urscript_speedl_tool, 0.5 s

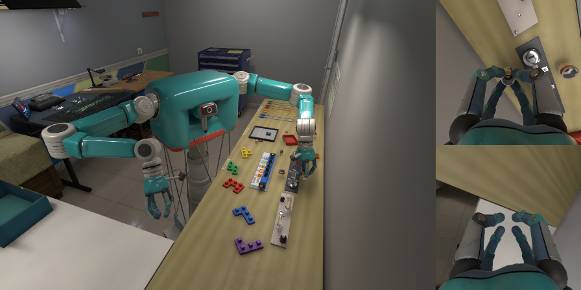R -190 578 530, 17 88 -43, -63 -24 -74, 22, tips 0 -18 123, 17 0 123, 0 17 123, -18 0 123. L 374 645 813, 10 98 -18, -99 12 10, 16, tips 0 16 122, 17 0 123, 0 -13 122, -13 0 122. Base. Camera 745, -1 52 85, 100 2 0

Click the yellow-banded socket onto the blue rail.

speedl(in_tool([0.000, 0.000, 0.000, 0.00, 0.00, 0.00]), a=5) # right
rq_move(210) # right
set_thumb([0.000, 0.000, 0.000]) # right
set_index([0.000, 0.000, 0.000]) # right
set_middle([0.000, 0.000, 0.000]) # right
set_ring([0.000, 0.000, 0.000]) # right
speedl(in_tool([-0.124, 0.097, -0.042, 0.20, 0.36, -0.45]), a=5) # left
rq_move(253) # left
set_thumb([0.000, 0.000, 0.000]) # left
set_index([0.000, 0.000, 0.000]) # left
set_middle([0.000, 0.000, 0.000]) # left
set_ring([0.000, 0.000, 0.000]) # left
set_base([0.000, 0.000, 0.000])
